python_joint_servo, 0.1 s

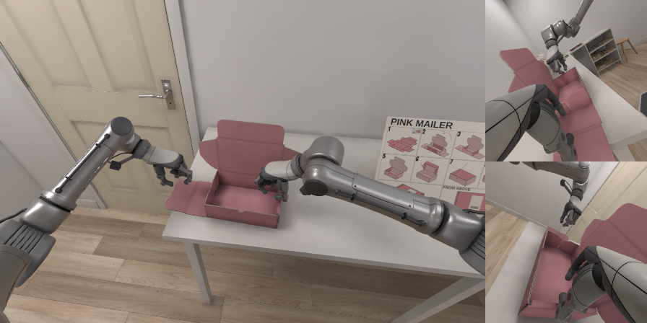R joints 52 40 -60 111 60 -56 8, 600 -13 89, 1 4 -100, 40 92 4, 15, tips 16 28 122, 18 70 122, 7 48 71, -11 45 65. L joints 31 44 -14 89 95 -86 -56, 617 288 77, -4 -22 -97, -13 97 -21, 22, tips 15 -24 122, 17 -78 123, 6 -47 80, -11 -44 71. Torso joints 789. Base. Camera 139 12 644, 73 10 -67, 13 -99 0
right.servo_j([0.900, 0.696, -1.045, 1.929, 1.042, -0.983, 0.144])
right.gripper.move(0.015)
right.move_thumb(0.016, 0.028, 0.122)
right.move_index(0.018, 0.070, 0.122)
right.move_middle(0.007, 0.048, 0.071)
right.move_ring(-0.011, 0.045, 0.065)
left.servo_j([0.537, 0.776, -0.240, 1.558, 1.667, -1.493, -0.981])
left.gripper.move(0.022)
left.move_thumb(0.015, -0.024, 0.122)
left.move_index(0.017, -0.078, 0.123)
left.move_middle(0.006, -0.047, 0.080)
left.move_ring(-0.011, -0.044, 0.071)
torso.move(0.789)
base.move(0.000, 0.000, 0.000)

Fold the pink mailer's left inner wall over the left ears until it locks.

right.servo_j([0.863, 0.609, -1.057, 1.942, 0.790, -1.087, 0.449])
right.gripper.move(0.023)
right.move_thumb(0.015, 0.023, 0.122)
right.move_index(0.017, 0.077, 0.123)
right.move_middle(0.007, 0.048, 0.078)
right.move_ring(-0.011, 0.044, 0.070)
left.servo_j([0.514, 0.764, -0.194, 1.401, 1.733, -1.515, -1.159])
